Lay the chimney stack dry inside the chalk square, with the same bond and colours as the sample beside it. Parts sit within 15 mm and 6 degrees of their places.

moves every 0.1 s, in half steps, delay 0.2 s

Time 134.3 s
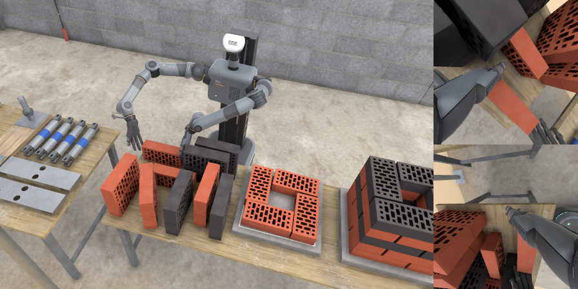C546 R399821554554517417491599514028t558603574i533642597m506653601r477651588e407772672 L448823556408537509470414541031t558397574i533357596m506343596r478352592e563746568

R544494484500504482500r501488516 L471484517504506520500i500501501r501506509
R540490485500508480500r502485521 L473480516504506518500m500507510
R534484486499510478500m500500501r502482525e501496496 L476476513i500501500m500509513r502512517
R532476487r502480527 L478468511i500501500m500511515r501511515
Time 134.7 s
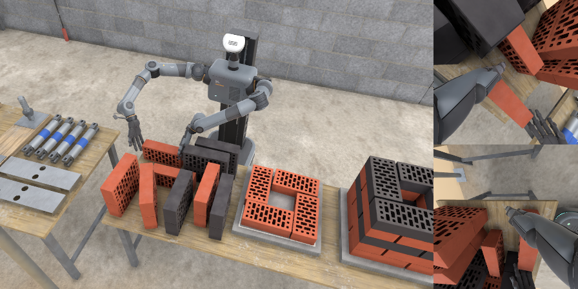C546 R401819552555519419490598516028t558603574i533642597m506653601r477657577e407772671 L447822557406533512474412541034t558397574i533357596m506337587r477346583e564747567

R529470485497510478500m500499502r503478529 L476462512i500500499m500513517r502516521
R528466486r503479530 L476460513i500499498m500514518r502515519
R530470487m500500501r503473534 L475466516502502516500i500499497m500516519r502517521
R532478487497512478500m500499500r503471536 Li500498495m500517520r502519522
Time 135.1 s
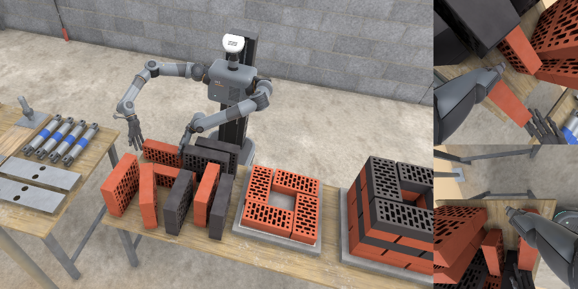C546 R401817552555519419490598516028t558603574i533642597m506653602r476658575e407770671 L447819556406533512474412541031t558397574i533360600m506339590r477348586e566746567

Rm500498502r504468538 Li500496494m500518521r502521523
Rm500499500r504466538 Li501496493m500519521r503522522
Rr504464539 Li500497494m500519521r503522522
Rm500503496r504462539 Li500499500m500519521
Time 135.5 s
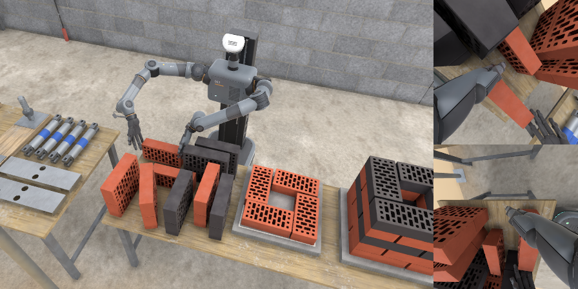C546 R401817552555519419489598516027t558603574i533642597m506650605r477656578e407770671 L448819556407535512473413541031t558397574i533357595m506341593r477350590e565746567

Rm500504494r504461538 L471474517i500501502m500521522r502519519
Rm500504493r504463537 Li500501502m500523523r502521521
Rm500504493r504461537 Li500502503m500523524r503522522
R536478486m500504493r504463536 L469472517m500525525r503523522
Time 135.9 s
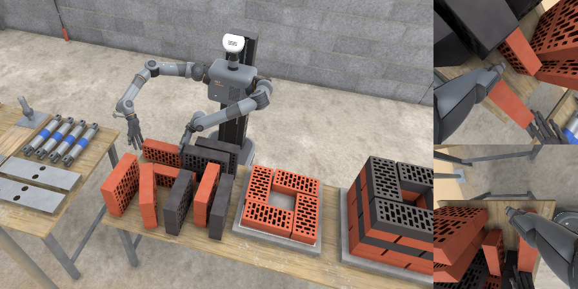C546 R401817552555520419489598516027t558603574i533642597m506650605r477654582e407770671 L448819556407535511472413541032t558397574i533357595m506341593r477350588e565745567

R536462486m500504493r504462536 L471456519m500526525r503523523
R536442486m500503493r504463536 L471434519m500527526r503524523
R536418486m500503492r504461536 L471412519m500528526r503525524
R538400485m500502494r504463536 L472396521m500529526r503525524
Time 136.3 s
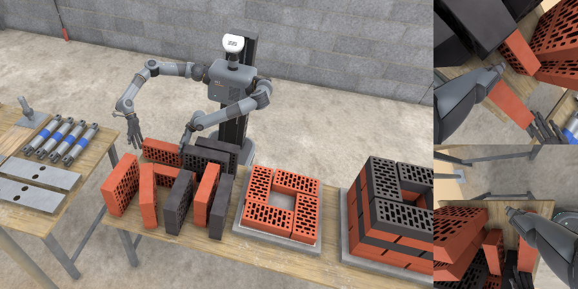C546 R400813552555520419489598517028t558603574i533642597m506653602r477654582e407768672 L448815555407535511472413541031t558397574i533357596m506342594r478351590e566744568

R536384486m500500501r504462536 L472380521m500529527r503526524e516478509
R536376486m500502500r504463536 L472372521m500530527r503526524e517476511
R536372486m500501502 L472368523r503526524
R536372486m500498503 L474368522m500531526r503527524
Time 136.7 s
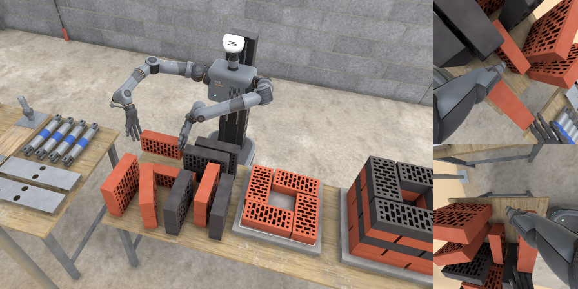C546 R400794552555520419489598517029t558603574i533642597m506655599r477654582e408763671 L448796555407536511471414541030t558397574i533357597m506343597r478352592e570737570

R536370486493510477500r504463536 L474368520m500532526r503528524
R536372486r504461537e506472482 L474370522r503530524
R534378486r504464536 L474376522505502523500m500532525
R534386488r504461537 L474384522507500523500r503529523
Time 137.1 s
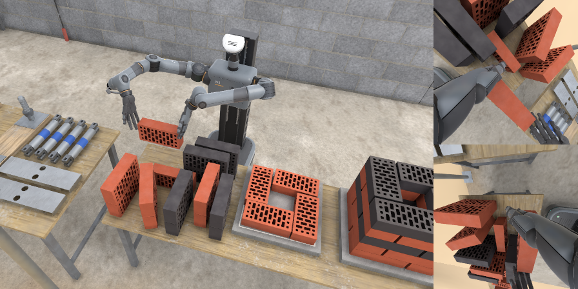C546 R400768552556521420488598517028t558603574i533642597m506653601r477654582e409758668 L449770555407536510471414541029t558397574i533357597m506346600r478355596e573731573

R532406489r504463536 L472402521510494524500
R530426489495510477500r504461537 L471422519512488526500
R530448489r504463536 L471446515514482528500
R528464490495510477500r504461537 L472460512516474527500e492484512
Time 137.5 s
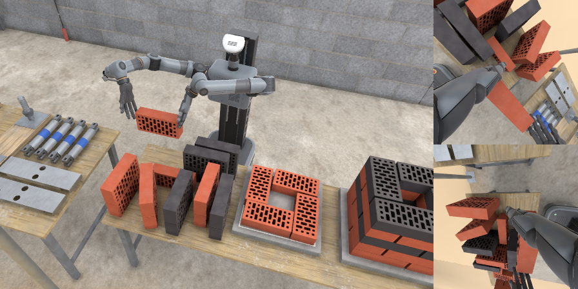C546 R400754553557521420487598517028t558603574i533642597m506653601r477655581e411753662 L448755555406535503469412535028t558397574i533357597m506348603r478356597e572726577

R528476490497510476500r504463536 L474470512519470529500m500528521e492484512
R527480492497510478500r504461537 L474472514519468531500m500526519r503529522
R527480492497510478500r504463536 L474476514519466529500
R527480492497510478500r504461537 L476476512519464529500
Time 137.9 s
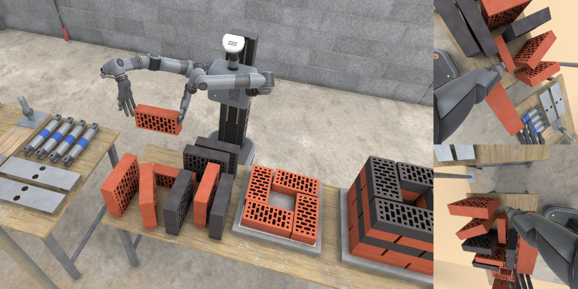C546 R398753553558523422486597518028t558603574i533642597m506653601r477654582e411753660 L449753552406531484466408520026t558397574i533357597m506352607r478355596e571722580

R527480494497510478500r504463536 L476476513519464531500m500524516
R527480494499510478500r504461537 L478478513519462531500m500521515
R527480494499510478500r504463536 L479478515521460530500m500519513r503529522
R526480496499510478500r504461537 L479478517519458529500m500516511
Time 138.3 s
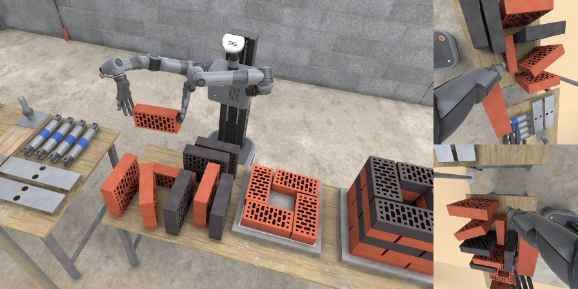C546 R397753554559524423484597518028t558603574i533642597m506653601r477654582e411752659 L449753551411530467466406506023t558397574i533357597m506357611r478355596e568719584

R526480496499508478500r504463536 L482478520519458529500m500513509
R524480497500508480500r504461537 L483480524519458529500m500510507
R522484499501508479500r504464536 L483484526519456529500m500507505
R521488501502508481500r504462536 L482488531519454529500m500503502
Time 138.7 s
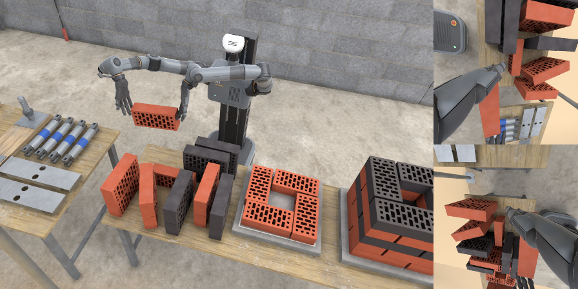C546 R395754556562526426482596519028t558603574i533642597m506653601r477654583e412752658 L451754553422532446470405488020t558397574i533357597m506363616r478355596e565715588

R517498504502506481500 L481500541518452527500m500501500e470480540
R516508507502506481500 L482510549516452527500m500497497e469480544
R516518509504506483500 L479520552516454525500m500496497e468486540
R517524511504506483500r504464530 L478524550514458526500m500489491r503531524
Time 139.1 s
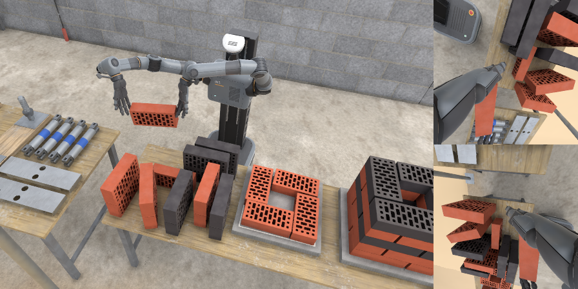C546 R393757558564529429478596519028t558603574i533642597m506653601r477651588e411753658 L452758559435535432475406476020t558397574i533357597m506364617r478354595e560712595

R520520508504506483500r504467528 L477520542512462524500m500488490
R524512505r504467527 L478514531510468524500m500490491
R527500502 L481498517508476525500m500492492
R531488499505512478500
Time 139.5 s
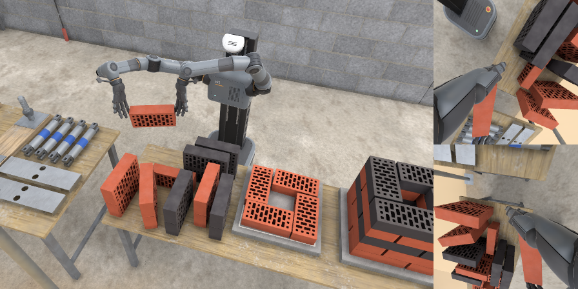C546 R390765561566531432474595519028t558603574i533642597m506653601r478648592e410755661 L451766568448539424479408467026t558397574i533357597m506352606r478354595e553711601

hold
hold
hold
L481480498
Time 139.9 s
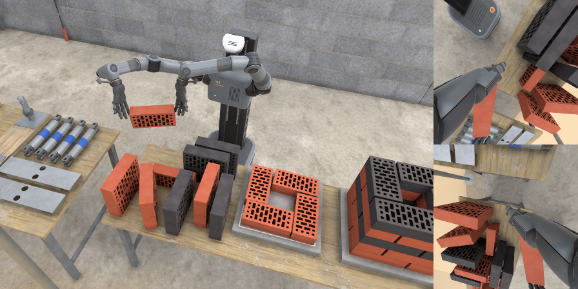C546 R390766561566531432474595518028t558603574i533642597m506653601r478647593e410755661 L451767568448540424480408466028t558397574i533357597m506347602r478354595e553711600

hold
R531474499e500492500 L483470498e496488509
R531458499e500476500 L483454498e496472509
R531442499e500462498 L483438498e496460509
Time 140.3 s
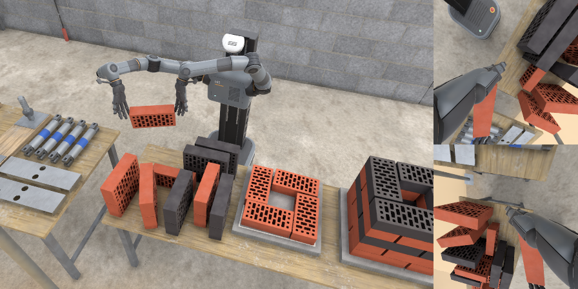C546 R390765561566531432474595518028t558603574i533642597m506653601r478647593e410755661 L451767568448540425479408465028t558397574i533357597m506347602r478354595e553711601

R531438499e501460496 L485434497e495456507
R533442499e500462498 L485438497e495456507
R530454497e498468502 L483450498e495462507
hold
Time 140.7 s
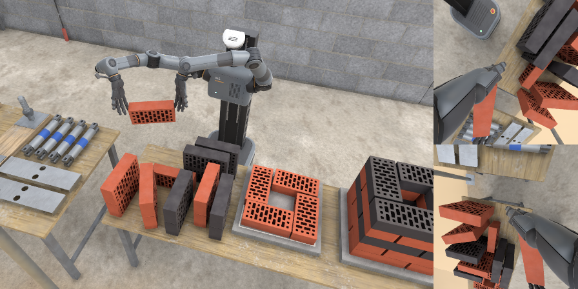C546 R390756561566531432474595518028t558603574i533642597m506653601r478647593e410746661 L451757569448540424480408465028t558397574i533357597m506347602r478354595e553702601

hold
L483482496
hold
hold
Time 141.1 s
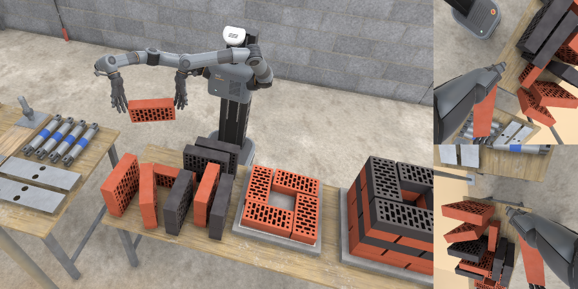C546 R390755561566531432475595518028t558603574i533642597m506653601r478647593e410744661 L451756568448540425480408465028t558397574i533357597m506347602r478354595e553700601

hold
hold
hold
hold
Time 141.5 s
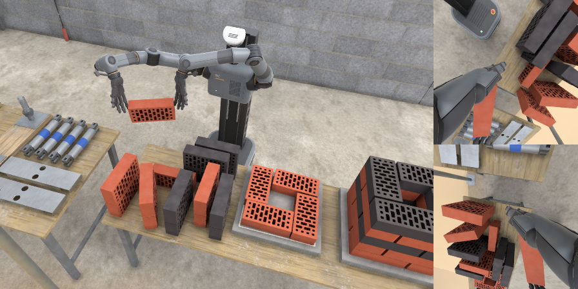C546 R390754561566531432474595518028t558603574i533642597m506653601r478647593e410744661 L451756569448540425480408465028t558397574i533357597m506347602r478354595e553700601

B503500502
R533482499 B514500509
B529501520
B542501530
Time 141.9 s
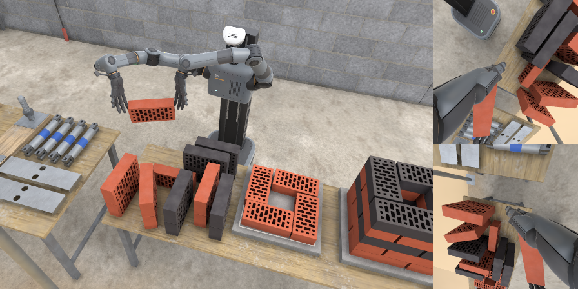C546 R390754559567531432474595518028t558603574i533642597m506653601r478647593e409744658 L451755567449540424480408466028t558397574i533357597m506347602r478354595e553700598

L483488477 B547502533
R534488486 L486484483501482524500 B544501529
R535482500506510480500 B532501521
R532474515 L484472510 B515500508
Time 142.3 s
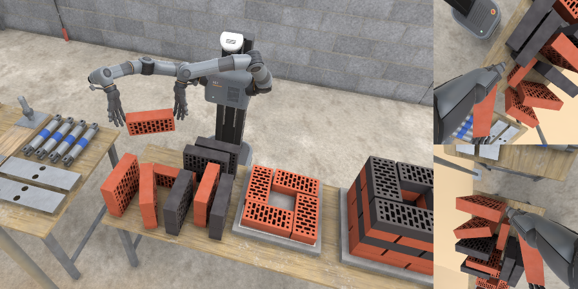C546 R396755524573532439473595516028t558603574i533642597m506653601r478646594e406744628 L455757538456541420483409463028t558397574i533357597m506347602r478354595e554700582

Rr503470524
B500500497
B501500499
Rr503470523 B503500501
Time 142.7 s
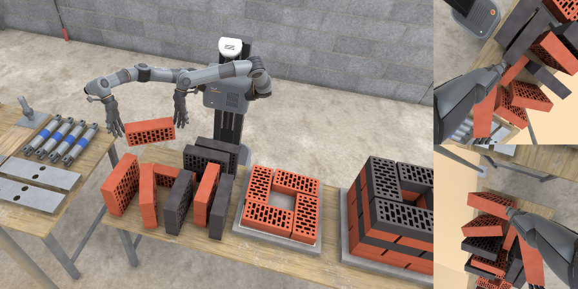C546 R396755518574531441472595515028t558603574i533642597m506653601r478645596e404744625 L456757533458541419483409463028t558397574i533357597m506347602r478354595e555699580

B504500503
B506500505
L477494468 B507500507
B508500507
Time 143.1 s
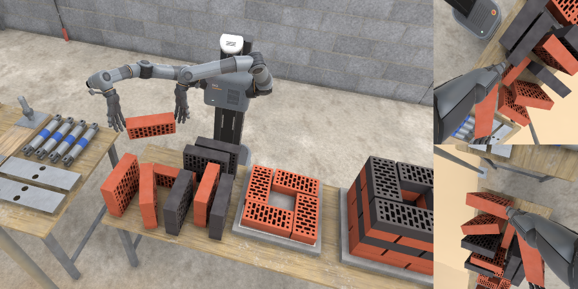C546 R397755516574532441472595515028t558603574i533642597m506653601r478645596e405744621 L456757531458541419484409462028t558397574i533357597m506347602r478354595e554700577

Rr503470523 B508500506
B508500505
B508500505
B509500507
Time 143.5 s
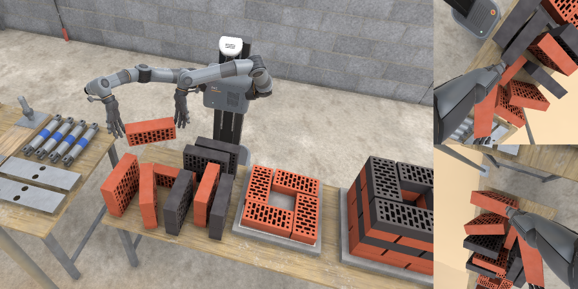C546 R399754513575531442471595514028t558603574i533642597m506653601r478645596e404744614 L458755529459540418484408463028t558397574i533357597m506347602r478354595e554700574

B510500508
B511500507
B511500506
B510500507
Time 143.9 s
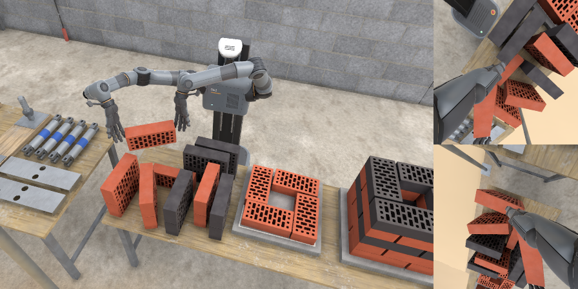C546 R400754505576531444471595514028t558603574i533642597m506653601r478645596e404744608 L459756522461540417485409462028t558397574i533357597m506347602r478354595e555700570

B510500508
B510500507
R532484505 B511500506
B510500507
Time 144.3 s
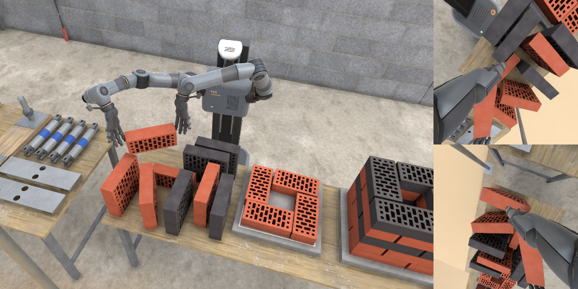C546 R402754498577531445471595513028t558603574i533642597m506653601r478645596e404744601 L461756517463540416486409462028t558397574i533357597m506347602r478354595e555700567

B510500507
B509500506
B509500505
B508500505
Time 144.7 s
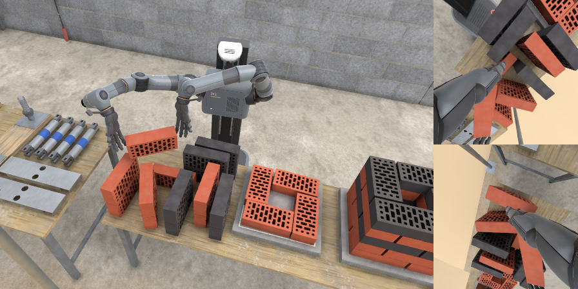C546 R404754491579531447470595512028t558603574i533642597m506653601r478645596e404744594 L462756511464540416487409462028t558397574i533357597m506347602r478354595e556700563

B507500505
B506500505
B506500504
R530482508512512479500 B505500503
